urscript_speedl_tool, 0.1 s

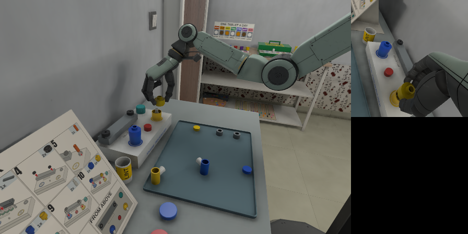R -49 344 761, 1 100 -1, -93 1 -37, 35, tips 20 29 148, 31 83 150, 8 82 149, -13 52 67. Base. Camera 1291, 2 49 87, 100 -4 0

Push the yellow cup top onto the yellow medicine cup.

speedl(in_tool([-0.022, 0.030, 0.062, 0.00, 0.00, 0.00]), a=5)
rq_move(211)
set_thumb([0.000, 0.000, 0.000])
set_index([0.000, 0.000, 0.000])
set_middle([0.000, 0.000, 0.000])
set_ring([0.000, 0.000, 0.000])
set_base([0.000, 0.000, 0.00])
